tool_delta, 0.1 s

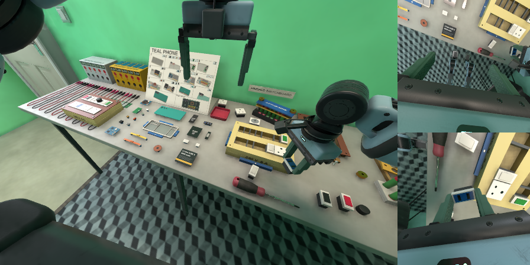R 280 357 241, 0 100 0, -9 0 100, 43. L 32 126 311, 0 100 0, 97 0 -26, 110. Base. Head 15 44. Camera 459, 0 69 72, 100 0 0

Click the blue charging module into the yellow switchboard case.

R526551496500500522490 L500500501 B500500500
